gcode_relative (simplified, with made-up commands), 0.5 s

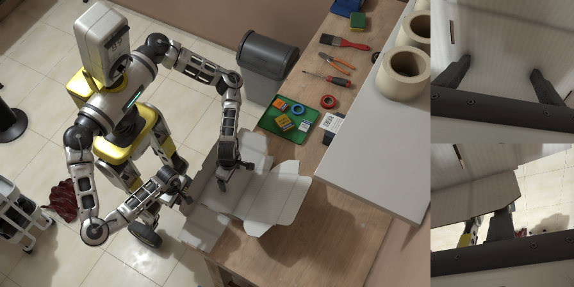R 330 -149 38, 0 0 -100, 3 -100 0, 0. L 445 37 15, 0 0 -100, 3 -100 0, 100. Base. Camera 901 -566 1560, -33 39 -86, 85 52 -9

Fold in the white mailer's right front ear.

T1 G91 G1 X50.8 Y-2.4 Z18.9 A11.3 B0.4 C1.5 S0.5
T2 G91 G1 X0.0 Y0.0 Z0.0 A0.0 B0.0 C0.0 S99.9
